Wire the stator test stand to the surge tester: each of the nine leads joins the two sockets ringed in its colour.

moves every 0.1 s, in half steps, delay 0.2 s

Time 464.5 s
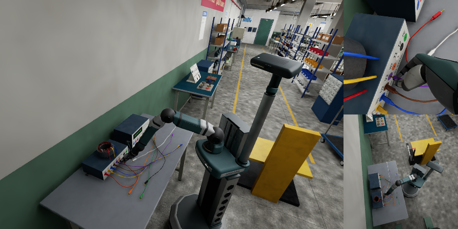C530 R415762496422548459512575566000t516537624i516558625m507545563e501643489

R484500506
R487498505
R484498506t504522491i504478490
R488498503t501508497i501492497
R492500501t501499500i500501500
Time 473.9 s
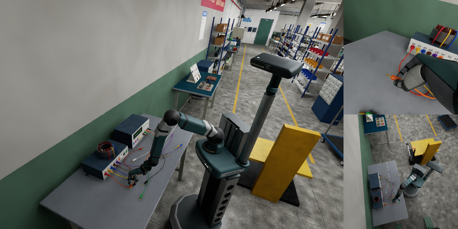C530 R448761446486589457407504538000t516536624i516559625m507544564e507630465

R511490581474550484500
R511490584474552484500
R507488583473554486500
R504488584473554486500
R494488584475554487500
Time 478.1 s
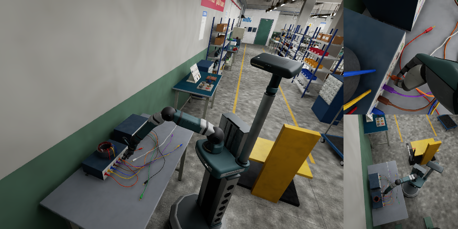C530 R418762503438566457528569567000t515537624i516558625m507545563e502642493

R485500504
R484498506
Rt505522491i504479491
R488500503t502508498i501492498
R492500501t502499500i500501500
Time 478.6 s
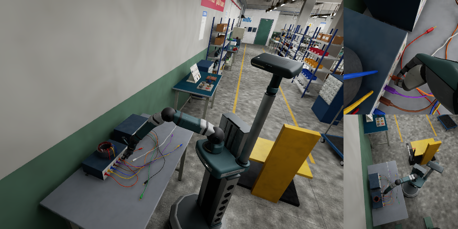C530 R417762503439566457528569567000t513538623i516557625m507545563e502643494

R496500499t502496500i500503500
R501500498500500500500
R515500493
R524500490t501497500m500500501
R528500485m500500502
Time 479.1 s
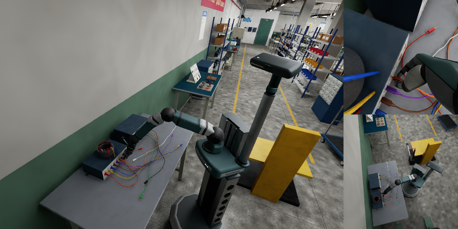C530 R416762504438566457528569567003t513534624i516561625m507545563e502643494

R525500486t501503501i500497501m500499512
R515498489t501503501
R507498493500500500500t501504500i500495500
R503498495t501505500i501493500
R501498498i501493500
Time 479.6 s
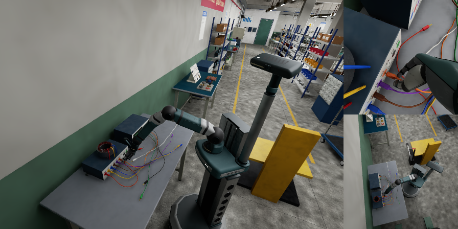C530 R422761501438566457528569566002t515534624i516560626m507543572e503639492

R498498499t500504500i501493499
R496498499t500504500i501491497
R493498500t500504500i501496499
R489498502t500505500
R482496504t500506500
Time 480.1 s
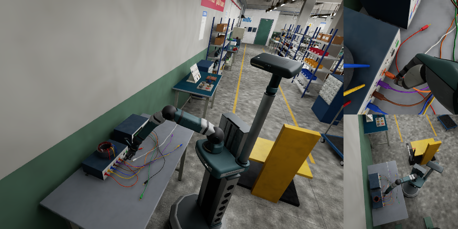C530 R422761500439566457528569566000t515540624i516554626m507544575e503638492

R477498505i500497499
R471496509t501506498i501492497m500500499
R466494510t503517492i504479491m500500497
R469498510t505530486i507468483
R474502506t506534484i508465480m500500497
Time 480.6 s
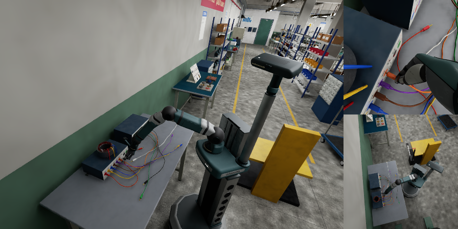C530 R421761501439567457529569566000t513543625i516553626m507544574e503640492

Rm500500497
R474500506m500500497
Rt507532484m500500497
Rm500500497
R475500504t507531484i507465480
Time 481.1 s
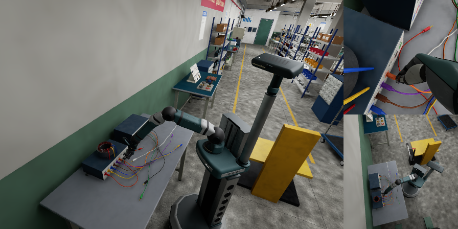C530 R420761502440567457529569566000t512546624i516553626m507544570e503641493

R482500502t506521490i505475487m500499500
R490498497t504501497i501495496m500499503
R492498497t503486500i499509499m500500505
R495498497t503484500i499511499m500500506
R503494500t503483501i499512500m500500502
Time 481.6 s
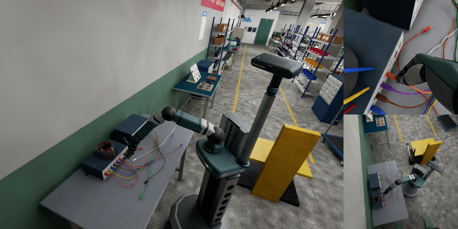C530 R420761502439567457529569566000t513544624i516553626m507543568e503640493

R509492504t501493501i499511501m500500502
R519484508t500499500i499506501
R529476508502496501500i499499500
R533472506508484503500i500497500
R531472505514470508500
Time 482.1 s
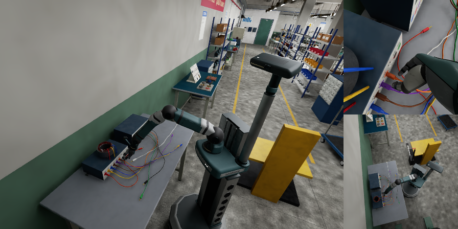C530 R421759502438566457528569567012t516528625i515567625m507543574e504637493

R528472503520460510500i500498500
R522474504523454509500t500497500i500502500
R513478512527450510500
R505486523530450509500
R498496530531452508500
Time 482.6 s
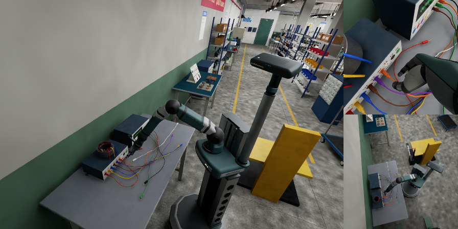C530 R429752503446569451504561579010t515529624i515565625m507543574e509628494

R491506533531454508500
R492516531534454507500
R496522529536454508500
R501524526537456507500
R505526521535458506500
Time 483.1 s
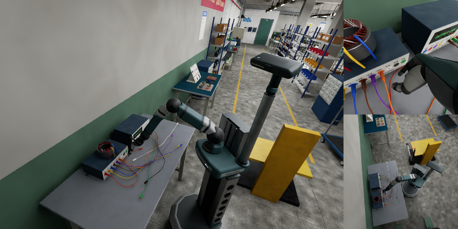C530 R429752510463579452464535586014t515526624i515567625m507543574e509628498

R508530516536460504500
R512534514534464504500
R512528511525476503500
R510522507514486500500
R505512503
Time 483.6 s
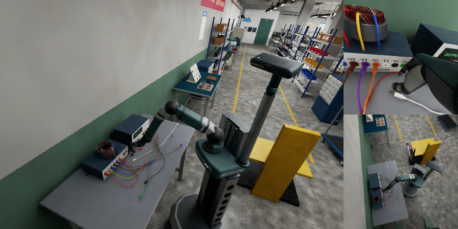C530 R431760516473591468433507574014t515526624i515567625m507543574e507634502

hold
hold
hold
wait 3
R507504500t500503500i500498500
R516510499t500508498i501493498m500500498
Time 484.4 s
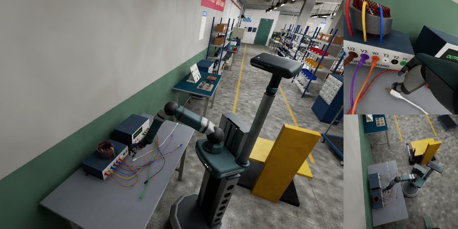C530 R432763517475593472429502570014t515526624i515567625m507543574e507636502

R527518497499502502500t500504499i500497499m499500500
R533526494t500508498i501492498m500500498
R531530495499502502500t500500501i500500501m500500501
R521530498t501505499i501495499m500500498
R510524500t500494502i499506502m500500502
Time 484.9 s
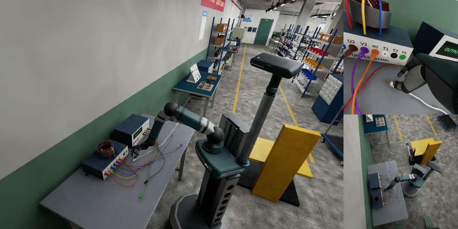C530 R438767516474592472429502571003t515534623i516560624m506543573e506637503

R503518500t499501501i499500501
Rt499501501i499500501m500500502
R500502497t500504500i500496500
R500502497t500505500i500495500
Ri501496500
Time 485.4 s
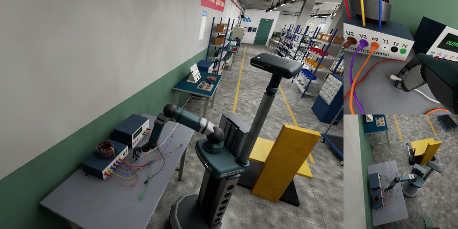C530 R440771516474592472430502571003t515534624i515561625m507543574e505641504

R498502499t500502499i500497499
R498502496t501508497i502492497m500500498
Rt501514494i502486494m500500497
R498500499t501514495i502487495m500500497
R500492503t501508498i501493498m500500497
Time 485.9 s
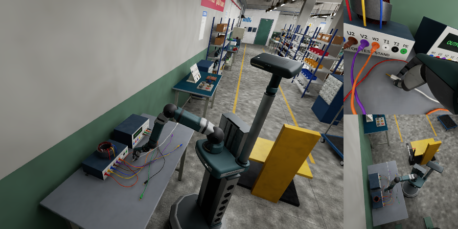C530 R440771516474592472430502571000t515536624i516558625m506543573e505641503

R505480506500502500500t501506498i501495498m500500497
R510464510m500500497
R513456512500504500500t501506498m500500497
R512460511m500500497
R509472509
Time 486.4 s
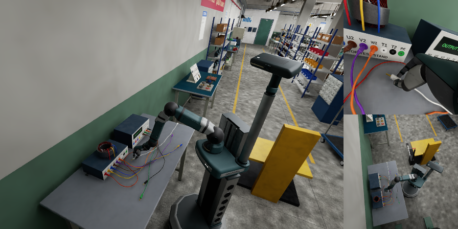C530 R441766517473592472430502572000t515536624i516559625m507544569e506638504

R505486503m500500497
R502494501
hold
Rm500501498
R500500500498502499500
